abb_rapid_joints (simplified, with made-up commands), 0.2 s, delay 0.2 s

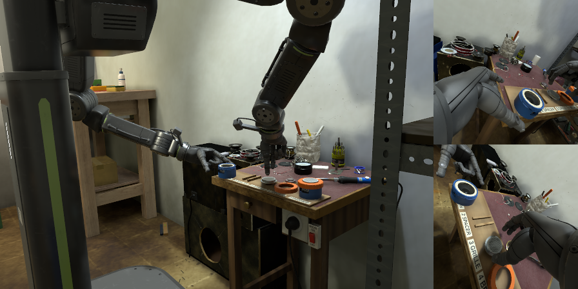R joints 72 51 -128 108 2 -27 81, 411 -173 613, 0 0 -100, 79 62 0, 50, tips 12 8 105, 20 71 106, 5 71 105, -8 34 55, -18 33 49. L joints -6 25 -40 87 -53 7 140, 383 15 586, 8 -89 -44, -100 -9 0, 61, tips 12 11 103, 13 -89 104, 5 -36 62, -9 -34 55, -18 -33 50. Torso joints 622. Base. Camera -233 -819 858, 58 79 -19, 80 -60 -4
T_ROB_R: MoveAbsJ [72.0,50.6,-127.7,107.7,1.9,-26.7,81.1], v10, fine, tool0;
T_ROB_R: g_MoveTo 50.1;
T_ROB_R: Set_thumb [12.4,8.1,104.6];
T_ROB_R: Set_index [20.1,70.8,105.7];
T_ROB_R: Set_middle [5.4,70.7,104.9];
T_ROB_R: Set_ring [-8.0,33.7,55.1];
T_ROB_R: Set_little [-18.2,33.0,49.4];
T_ROB_L: MoveAbsJ [-5.8,24.6,-40.3,87.0,-53.3,6.6,140.0], v10, fine, tool0;
T_ROB_L: g_MoveTo 60.6;
T_ROB_L: Set_thumb [12.3,10.5,103.2];
T_ROB_L: Set_index [12.8,-89.2,103.8];
T_ROB_L: Set_middle [4.9,-36.2,62.2];
T_ROB_L: Set_ring [-8.7,-34.0,55.1];
T_ROB_L: Set_little [-17.7,-33.1,50.4];
Set_torso [621.7];
Set_base [0.0,0.0,0.0];

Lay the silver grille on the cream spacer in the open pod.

T_ROB_R: MoveAbsJ [68.8,49.6,-126.0,105.0,0.0,-26.0,81.9], v80, fine, tool0;
T_ROB_R: g_MoveTo 50.4;
T_ROB_R: Set_thumb [12.4,7.9,104.6];
T_ROB_R: Set_index [20.1,71.0,105.7];
T_ROB_R: Set_middle [4.9,70.1,105.0];
T_ROB_R: Set_ring [-8.0,33.8,55.3];
T_ROB_R: Set_little [-18.0,33.3,49.2];
T_ROB_L: g_MoveTo 60.3;
T_ROB_L: Set_thumb [12.3,10.0,103.0];
T_ROB_L: Set_index [12.4,-88.9,103.4];
T_ROB_L: Set_middle [4.9,-36.2,62.0];
T_ROB_L: Set_little [-17.9,-33.1,49.9];
Set_base [0.1,0.0,0.0];
